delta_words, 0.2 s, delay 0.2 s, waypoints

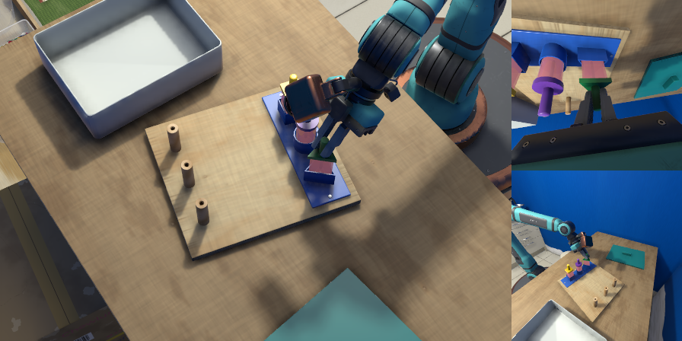R 121 1245 749, -45 81 -38, 65 0 -76, 13. Camera 1373, 0 87 49, 100 0 0

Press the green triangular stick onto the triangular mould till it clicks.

R right 0 tipaway 0 open 37
